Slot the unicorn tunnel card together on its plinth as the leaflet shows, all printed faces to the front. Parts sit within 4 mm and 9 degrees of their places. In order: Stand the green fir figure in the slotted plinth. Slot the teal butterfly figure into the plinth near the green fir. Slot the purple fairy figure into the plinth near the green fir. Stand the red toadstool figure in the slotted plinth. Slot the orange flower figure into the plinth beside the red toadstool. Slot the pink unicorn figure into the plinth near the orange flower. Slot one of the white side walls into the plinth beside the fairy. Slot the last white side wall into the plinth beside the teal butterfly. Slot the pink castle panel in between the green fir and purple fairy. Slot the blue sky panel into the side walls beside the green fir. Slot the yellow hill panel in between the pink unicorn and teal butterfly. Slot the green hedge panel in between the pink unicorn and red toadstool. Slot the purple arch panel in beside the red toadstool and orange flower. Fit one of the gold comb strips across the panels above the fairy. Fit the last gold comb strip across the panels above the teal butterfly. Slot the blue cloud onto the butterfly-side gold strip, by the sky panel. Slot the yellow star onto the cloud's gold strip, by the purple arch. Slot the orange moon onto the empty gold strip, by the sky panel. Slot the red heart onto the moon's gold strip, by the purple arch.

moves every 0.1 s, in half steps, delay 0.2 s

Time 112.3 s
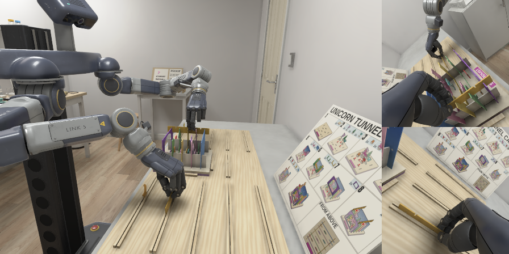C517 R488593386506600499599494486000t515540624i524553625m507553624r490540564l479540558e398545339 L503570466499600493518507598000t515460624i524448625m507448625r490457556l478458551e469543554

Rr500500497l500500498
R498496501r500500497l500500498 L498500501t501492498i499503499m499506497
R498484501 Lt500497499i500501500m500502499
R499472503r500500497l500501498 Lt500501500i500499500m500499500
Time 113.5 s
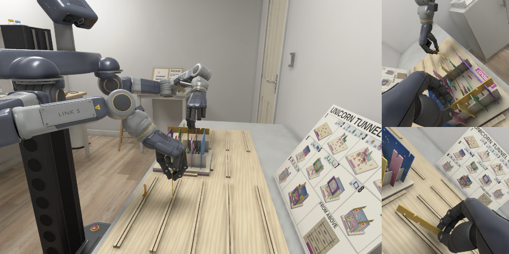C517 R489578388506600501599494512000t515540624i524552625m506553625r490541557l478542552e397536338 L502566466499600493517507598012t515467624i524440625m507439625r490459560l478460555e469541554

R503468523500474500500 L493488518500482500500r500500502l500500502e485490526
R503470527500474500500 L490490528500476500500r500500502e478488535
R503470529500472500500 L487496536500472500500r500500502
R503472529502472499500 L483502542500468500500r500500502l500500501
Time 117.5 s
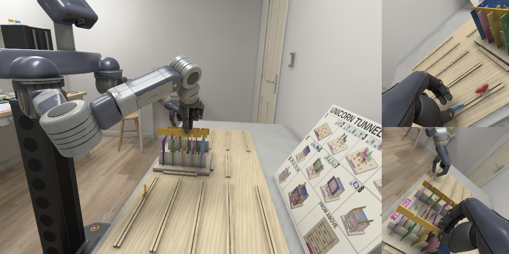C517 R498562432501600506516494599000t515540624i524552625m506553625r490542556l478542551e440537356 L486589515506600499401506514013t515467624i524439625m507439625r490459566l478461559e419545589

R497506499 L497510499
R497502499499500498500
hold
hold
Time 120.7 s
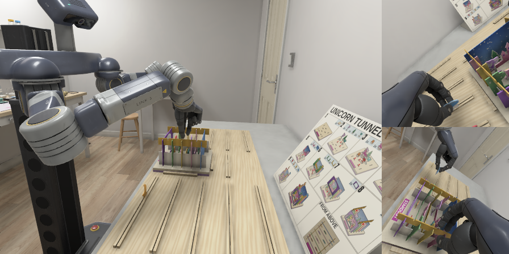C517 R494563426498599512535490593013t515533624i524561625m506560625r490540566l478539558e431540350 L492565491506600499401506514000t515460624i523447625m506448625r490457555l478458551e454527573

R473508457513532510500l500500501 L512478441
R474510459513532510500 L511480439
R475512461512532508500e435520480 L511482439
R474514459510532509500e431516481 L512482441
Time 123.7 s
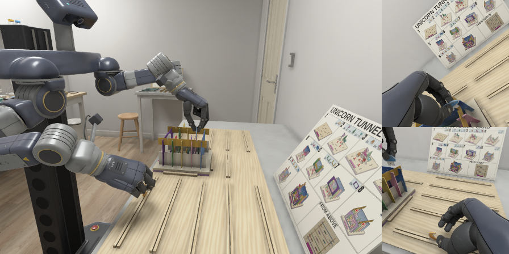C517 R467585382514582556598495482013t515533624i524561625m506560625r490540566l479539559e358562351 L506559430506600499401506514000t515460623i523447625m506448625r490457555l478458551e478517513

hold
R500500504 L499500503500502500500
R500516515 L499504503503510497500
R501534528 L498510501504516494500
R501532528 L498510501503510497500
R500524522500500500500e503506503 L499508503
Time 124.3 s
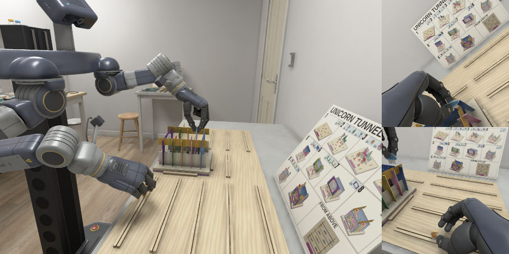C517 R468589385514582556598495482013t515533624i524561625m506560625r490540566l479539559e358564352 L506560430508600501403508521000t515460623i523447625m506448625r490457555l478458551e478518514

R500512511
hold
hold
R499498503t500503500i500497500m500497500 L498502501
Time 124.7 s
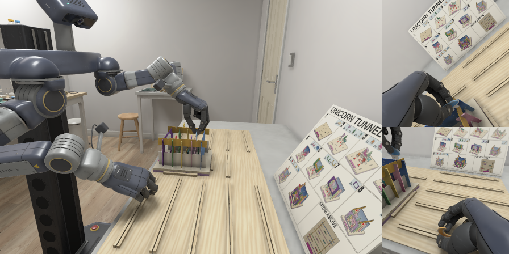C517 R468592388514582556598495482013t515533624i524561625m506560625r490540566l479539559e358565353 L506561430509600501403508522000t515460623i523447625m506448625r490457555l478458551e478519515

Ri500496500 L498504501499502498500
Rt500503500i500496500m500496500 L497506503
Rt500503500i500496500m500496500 L497506503500500500500
Rt500503500i500496500m500496500 L499506503
Rt500503500i500495500m500496500 L498504501
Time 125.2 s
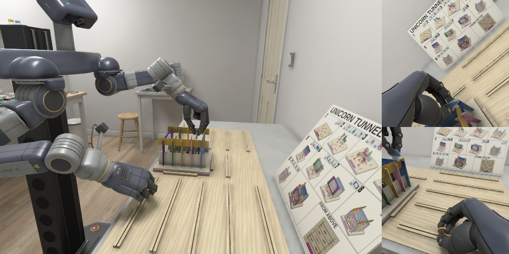C517 R468592388514582556598495482006t515536624i524556625m506557625r490540566l479539559e359565353 L506562430509600501403509523000t515460623i523447625m506448625r490457555l478458551e478519515

Rt500503500i499496500m500496500 L498504501e499496498
Rt501500500i499500500m500501500 L499504503
Rt501505498i499498499m500499499r500500499l500500499 L499504503t499490497
Rt501510497i499496498m500496498r500500497l501500497 L497504503
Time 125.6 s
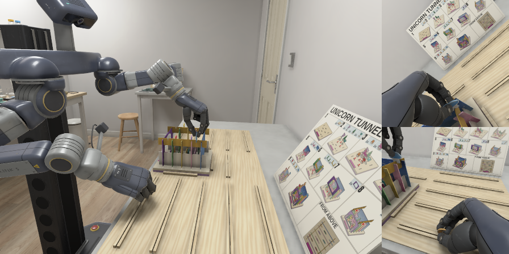C517 R468592388514582556598495482000t515538624i524552626m506553625r490540566l479539559e359565353 L506564430509600501403508522000t515460623i523447625m506448625r490457555l478458551e478519515

Rt501511496i499495498m500494497 L497504503
Rr500500497l501501497 L499504503
Rt501511496i499494498m499494497r500500497
Rr500500497l500500498 L499500503
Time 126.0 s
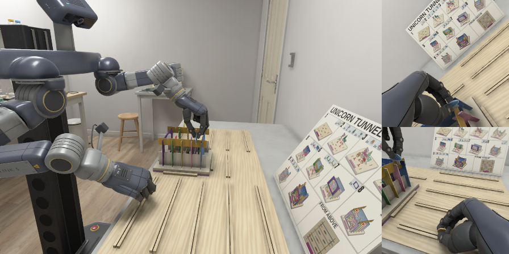C517 R468592388514582556598495482000t515540624i524552625m507553625r490540563l479539557e359565353 L506565430509600501403508522000t514460624i523447625m506448625r490457555l478458551e479520515

Rr500500497l500500498 L499500503
hold
Rr500501497l500501498 L498500501
hold
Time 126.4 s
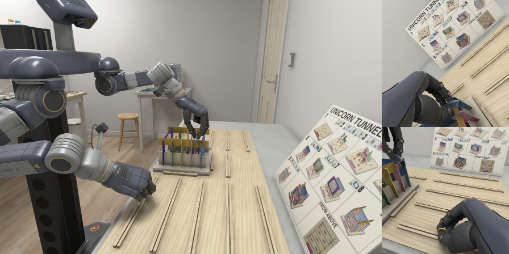C517 R468592388514582556598495482000t515540624i524552625m506553625r490541559l479540553e359565353 L506566430509600501403508522000t514460624i523447625m506448625r490457555l478458551e479520515

hold
Rt500510497r499501499l500501499
Lt500492497i500503499m500505497
Lt500497499i500501500m500502499
Rt501511496i498495498r500501499l500500499 Lt500501500i500499500m500499500
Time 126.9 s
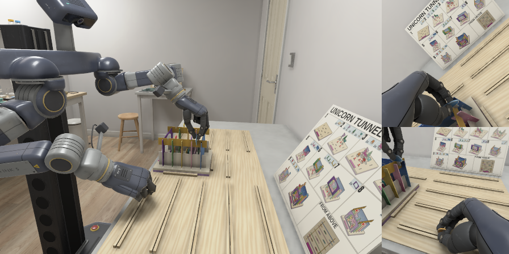C517 R468592388514582556598495482000t515539624i524552625m506553625r490542557l478542552e359565353 L506566430509600501403508522000t514460624i523447625m506448625r490457555l478458551e479520515

Lt500502500i500498500m500498500
Lt500503500i500497500m500497500
Lt500504500i500496500m500496500
Lt500504500i500496500m500494500r500500503l500501504
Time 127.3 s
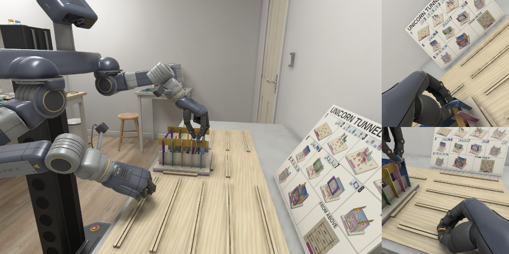C517 R468592388514582556598495482000t515540624i524552625m506553625r490543556l478542551e359565353 L506566430509600501403508522002t515462624i524444625m506446625r490457555l478458551e479520515

Lt500503500i500497500m500495500r500501504l500501503
Li500498500r500502507l501502506
Lt500501500r500501504l501501503
Lr500500504l500500503
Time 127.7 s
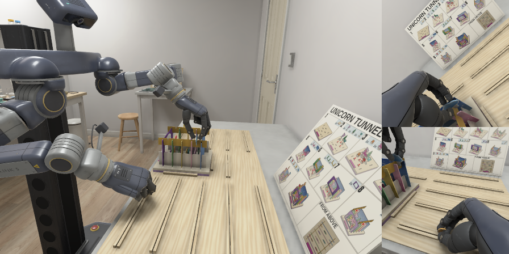C517 R468592388514582556598495482000t515540624i523552625m506553625r490543556l478542551e359565353 L506566430509600501403508522011t514466624i524440625m506440625r490459560l478460555e479520515

L497496503r500500502l500500502
L497490503r500500502l501501502
L499476503r500500502l501500501
L499466503l501500501
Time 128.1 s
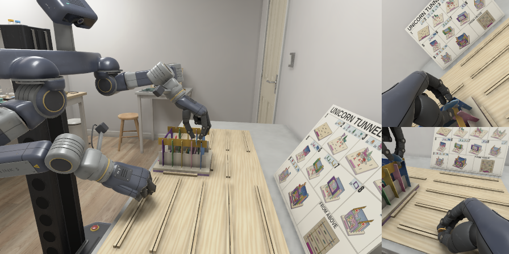C517 R468592388514582556598495482000t515540624i523552625m506553625r490543556l478542551e359565353 L506564430509600501403508522012t515467624i524440625m506439625r490459564l479461559e479520515

L497474503r500501501l500500501
L497484508
L496488528
L494488548e496490543
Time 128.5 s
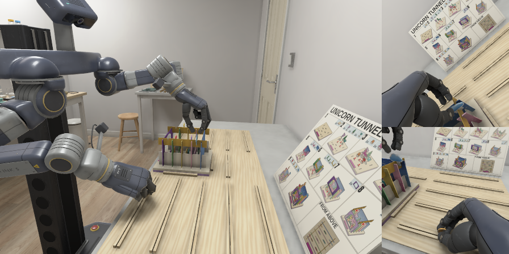C517 R468592388514582556598495482000t515540624i523552625m506553625r490543556l478542551e359565353 L506559431509600501403508522012t515467624i524440625m506439625r490460566l479461560e478518515

L490492574498498501500e493490566
L486498595e489500592
Rt500510496m500495498 L487504603500498500500e483508598
L487510603501498502500e475510595
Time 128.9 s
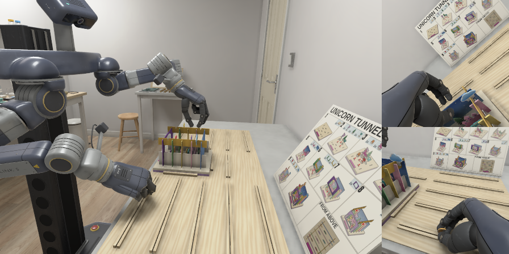C517 R468592388514582556598495482000t515540624i523552625m506553625r490543556l478542551e359565353 L504558449509600500403509521012t515467624i524440625m506439625r490460566l479461560e477516530

L486514601501498502500e468514598
L486514601e459518598
L487516603499498503500e448520598
L484516602e439522593
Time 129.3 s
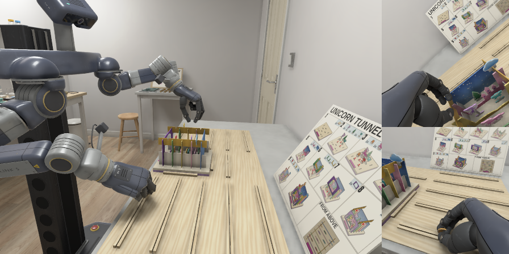C517 R468592388514582556598495482000t515540624i523552625m506553625r490543556l478542551e359565353 L502561468509600500402508520012t515467624i524440625m506439625r490460566l479461560e469519552

L486516601500498500500e431530590
L486520601500498500500e421534585
L486520601e410534579
L486520601501498502500e402532572
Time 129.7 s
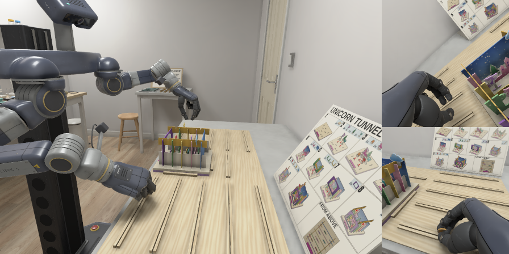C517 R468592388514582556598495482000t515540624i523552625m506553625r490543556l478542551e359565353 L498566494508600500402508519012t515467624i524440625m506439625r490460566l479461560e453526573

L487522599e396534563
L487522599498498501500e392540548
L485522599e389540536
L485524599500498500500e393536523
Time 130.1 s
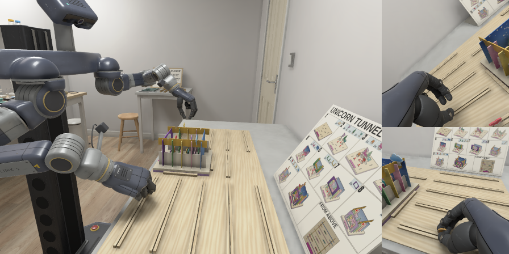C517 R468592388514582556598495482000t515540624i523552625m506553625r490543556l478542551e359565352 L496570513507600499402507517012t515467624i524440625m506439625r490460566l479461560e430534587

L487526599501496502500e400534514
L487528599e403532506
L486530597e409528499
L487530592500498500500
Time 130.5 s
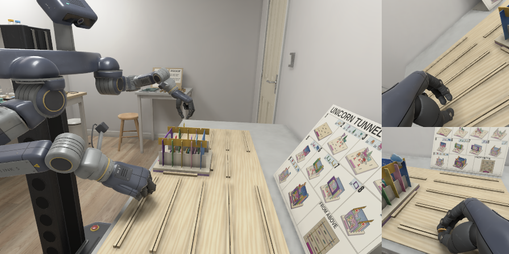C517 R468592388514582556598495482000t515540624i523552625m506553625r490543556l478542551e359565353 L493577538506600499401506516012t515467624i524440625m506439625r490460566l479461560e406542591

L490524569
L493520540
L497512519
L499504507
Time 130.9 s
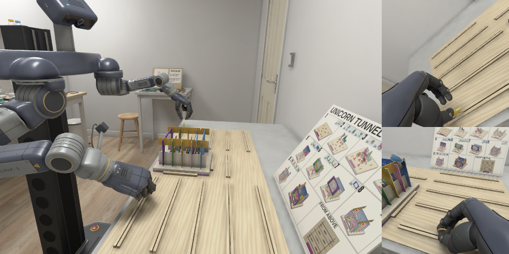C517 R468592388514582556598495482000t515540624i523552625m506553625r490543556l478542551e359565352 L491582550506600499401506515012t515467624i524440625m506439625r490460566l479461560e394548589

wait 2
Ri499495498m499494497
hold
L497500497
L498500496
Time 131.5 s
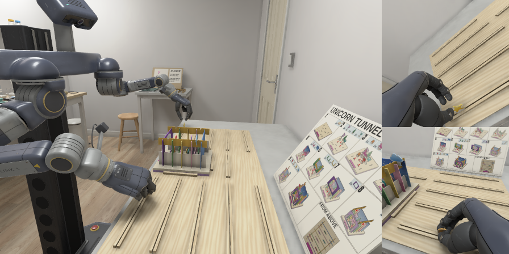C517 R468592388514582556598495482000t515540624i524552625m506552625r490543556l478542551e359565352 L491583551506600499401506515012t515467624i524440625m506439625r490460566l479461560e393548589

hold
hold
hold
L497520499
L497538499
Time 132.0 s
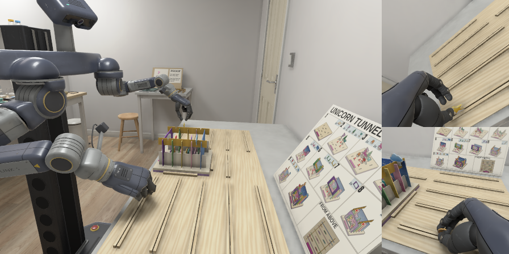C517 R468592388514582556598495482000t515540624i524552625m506552625r490543556l478542551e359566352 L492583551506600499401506515012t515467624i524440625m506439625r490460566l479461560e393548589

L498538501e493516494
L498528501
L497514499
hold
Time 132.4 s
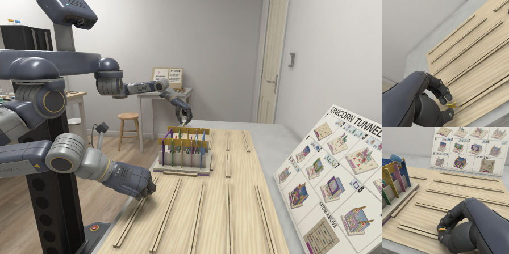C517 R468592388514582556598495482000t515540624i524552625m506552625r490543556l478542551e359565352 L492590551506600499401506515012t515467624i524440625m506439625r490460566l479461560e392552588

hold
hold
Lt500496500i500503500m500505500
hold
Li500504500m500505500
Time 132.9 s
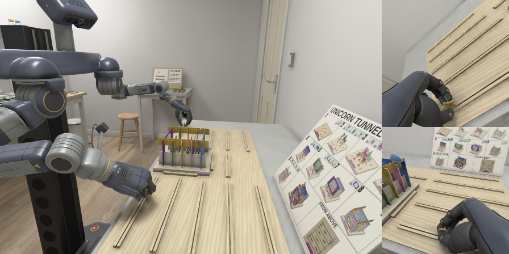C517 R468592388514582556598495482000t515540624i524552625m506552625r490543556l478542551e359565352 L491591551506600499401506515008t515465624i524441625m506442625r490460566l479461560e392552588

Lt500497500i500504500m500505500
Lt500497500i500504500m500505500
Lt500497500i500504500m500504500
Lt500501500i500504500m500500499
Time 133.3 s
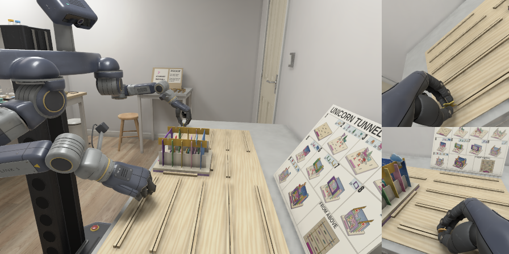C517 R468592388514582556598495482000t515540624i524552625m506552625r490543556l478542551e359565352 L491591551506600499401506515000t515462624i524446625m507447626r490460566l479461560e392552588

Lt501498499i500500499m500502498
L498500501t501492498i499501499m499505498r500499498l500500498
Lt501487496i498503498m499507497r500500497l501500497
Li499504498r500500497
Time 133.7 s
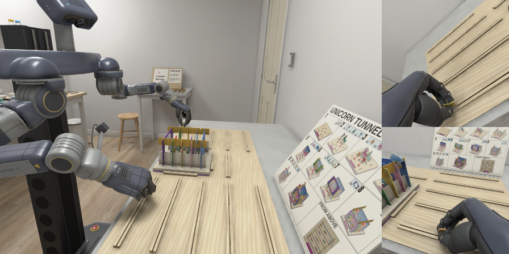C517 R468592388514582556598495482000t515540624i524552625m506552625r490543556l478542551e359565352 L492591551506600499401506515000t515461624i524447625m506448625r490460565l479461559e392552588

Li499505498r500500497l501499497
Lm500507497r500500497
Lr500500497l500500498
Lm499507497r500500497l500500498
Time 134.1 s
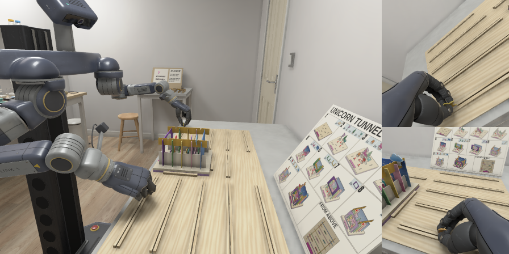C517 R468592388514582556598495482000t515540624i524552625m506552625r490543556l478542551e359565352 L492591551506600499401506515000t515460624i523447624m507448625r490460561l479460555e392552588

L498490501
L498472501i499504499r500499498l500499498
L497468499
L498480496
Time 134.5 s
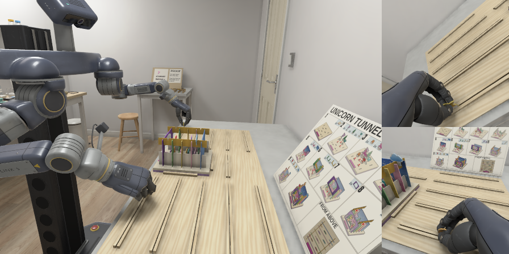C517 R468592388514582556598495482000t515540624i524552625m506552625r490543556l478542551e359565352 L492587551506600499401506515000t515460624i523447625m506448625r490459558l479460553e392551588

L498480479i499505498r499499499l500499499
L494468450
L491460426e545472509
L489458411r500499499e561460511
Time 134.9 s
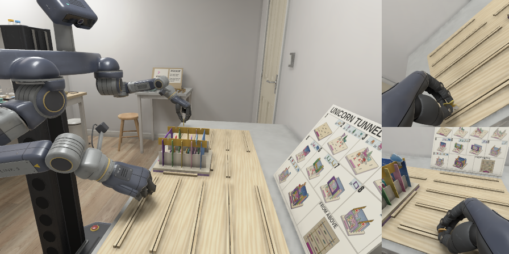C517 R468592388514582556598495482000t515540624i524552625m506552625r490543556l478542551e359565352 L491583545506600499401506515000t515460624i523447625m506448625r490458557l478459552e396548590

L488460405
L490462404
Rt499510497i499496499 L490462404
L489464402498500501500e611450479
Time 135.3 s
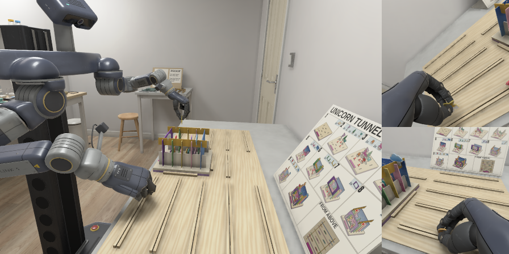C517 R468592388514582556598495482000t515540624i524552625m506552625r490543556l478542551e359565352 L489573522506600500401506515000t515460624i523447625m506448625r490458556l478458551e413540591

L489466402e615444465
L489466402e616442451
L488468403
L489468402
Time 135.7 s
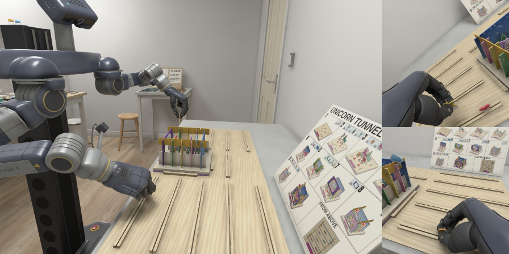C517 R468592388514582556598495482000t514540624i524552626m506552625r490543556l478542551e359565353 L487566503506600499401506515000t515460624i523447625m506448625r490458556l478458551e438528584

L489470401e606466408
L489472401t500489496r500499499l500500499e593464396
L489472401e576458392
L489474401e561458392
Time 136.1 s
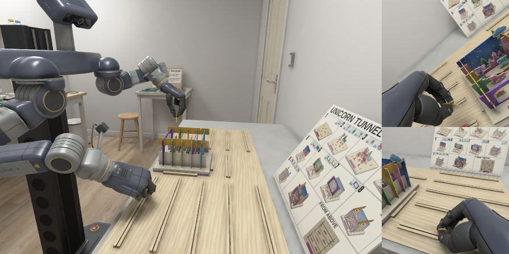C517 R468592388514582556598495482000t514540624i524552626m506552625r490543556l478542551e359565352 L485560481506600499401506514000t515460624i523447625m506448625r490457556l478458551e461519564

L489476401
L489478401
L489482401
L489488401e517480391
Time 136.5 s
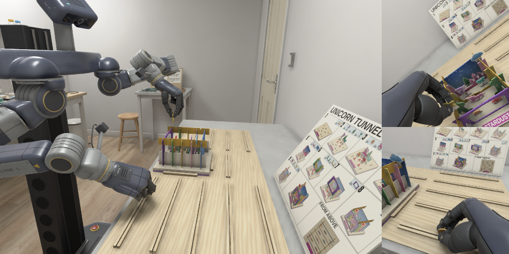C517 R468592388514582556598495482000t514540624i524552626m506552625r490543556l478542551e359565353 L483554458506600499401506514000t515460624i523447625m506448625r490457555l478458550e473511539

L489496407e508484401
L489506418e505498413
L493514442e502506438
L495518474
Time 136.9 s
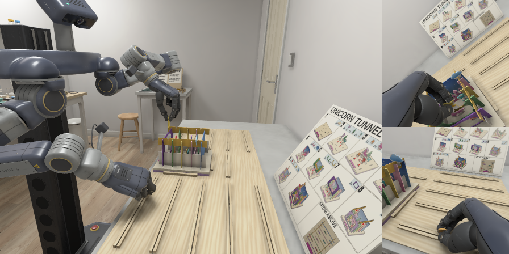C517 R468592388514582556598495482000t514540624i524552626m506552625r490543556l478542551e359565353 L481554437506600499401506514000t515460624i523447625m506448625r490457555l478458550e476508517

L498516494
L498512501
L498508501
hold
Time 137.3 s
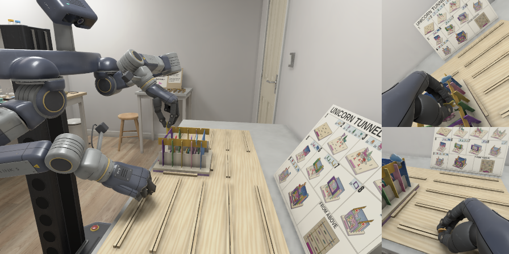C517 R468592388514582556598495482000t514540624i524552626m506552625r490543556l478542551e359565352 L481558433506600499401506515000t515460624i523447625m506448625r490457555l478458550e476510513

Rt501510497i499495498
hold
hold
Lt499489496m500506497
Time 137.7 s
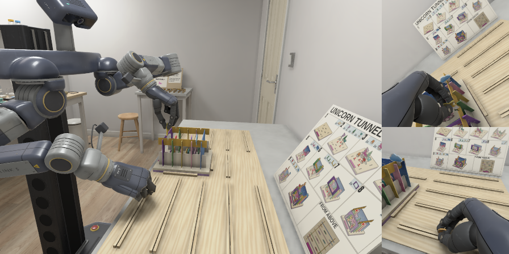C517 R468592388514582556598495482000t515539624i524552625m506552625r490543556l478542551e359565353 L481558433506600499401506515000t515460624i523447625m506448625r490457555l478458550e476510512

hold
L498500505
hold
hold
hold
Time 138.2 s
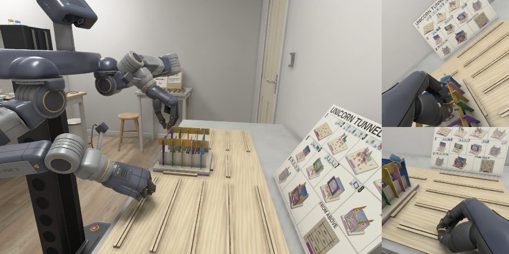C517 R468592388514582556598495482000t515539624i524552625m506552625r490543556l478542551e359565353 L481558434506600499401506515000t514460624i523447625m507448625r490457555l478458550e476510513

L500504500502506499500
L502508499504510498500
L500508500501508497500
L499508503
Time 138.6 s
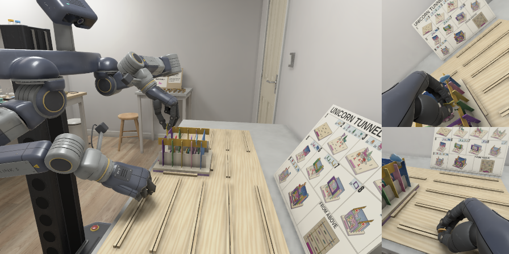C517 R468592388514582556598495482000t515539624i524552625m506552625r490543556l478542551e359565352 L481559433507600500402506519000t514460624i523447625m507448625r490457555l478458550e476511513

L499504503500500500500
hold
hold
hold
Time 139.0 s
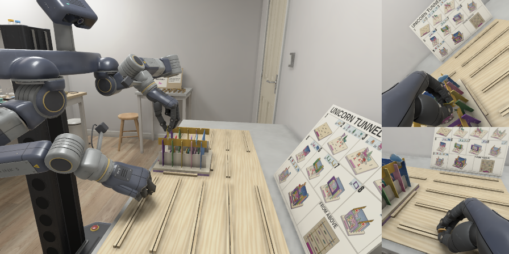C517 R468592388514582556598495482000t515539624i524552625m506552625r490543556l478542551e359565353 L481560433507600500402507520000t514460624i523447625m507448625r490457555l478458550e477512513

L497502503
L497504503
L499506503
L499506503
L498506501i500503499
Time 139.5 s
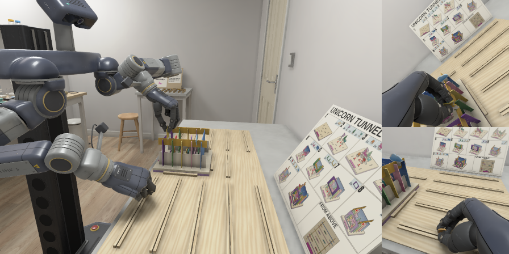C517 R468592388514582556598495482000t515539624i524552625m506552625r490543556l478542551e359565353 L481561433507600500402507520000t514460624i523447625m507448625r490457555l478458550e477512513

L498506501
L499506503
L497504503
L497504503
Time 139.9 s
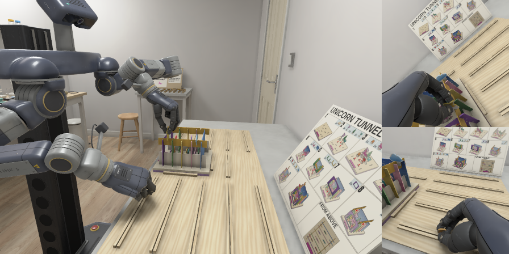C517 R468592388514582556598495482000t515539624i524552625m506552625r490543556l478542551e359565353 L481563433507600500402507520000t514460624i524447625m507448625r490457555l478458550e477513513

L499504503
L498504501
L499504503
L499502503
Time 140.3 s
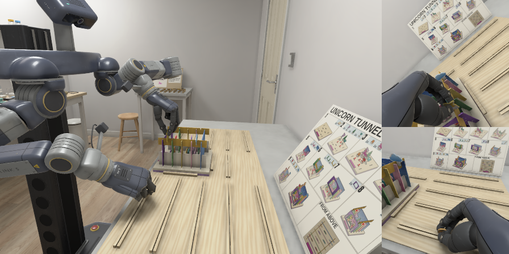C517 R468592388514582556598495482000t515539624i524552625m506552625r490543556l478542551e359565353 L481564433507600500402507520000t514460624i524447625m507448625r490457555l478458550e477514513

L499502503
hold
hold
hold
